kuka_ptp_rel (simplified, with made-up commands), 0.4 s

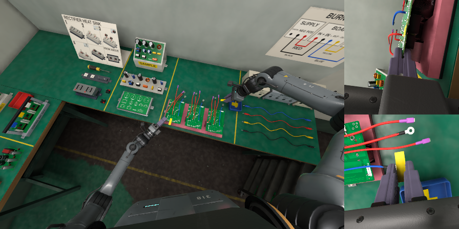R joints 84 62 -113 82 -51 12 -136, 499 -419 111, 9 24 -97, 93 -37 0, 14. L joints -5 19 -31 81 -20 26 -86, 435 14 57, 62 -79 0, 0 0 -100, 2. Torso joints 514. Base. Camera 211 -7 818, 31 -4 -95, -14 -99 0

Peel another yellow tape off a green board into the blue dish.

R: PTP_REL {A1 -3.05, A2 -4.40, A3 -3.35, A4 -20.81, A5 -0.44, A6 8.93, A7 -12.39}
R: GRIP(0.2)
L: PTP_REL {A1 -0.07, A2 0.11, A3 0.06, A4 0.11, A5 -0.03, A6 -0.01, A7 0.04}
L: GRIP(0.0)
